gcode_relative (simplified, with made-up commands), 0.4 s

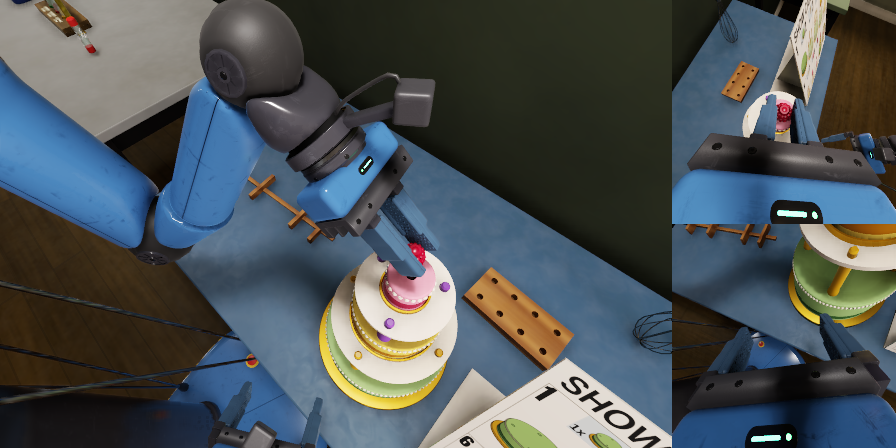R 227 -90 154, 42 57 -71, 81 -59 0, 94. L 427 -45 379, 39 -63 -67, -85 -52 0, 23. Base. Camera 302 -142 669, 20 47 -86, 91 -42 -2

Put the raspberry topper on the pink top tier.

T2 G91 G1 X2.1 Y-5.2 Z-18.0 A0.0 B0.0 C0.0 S0.0
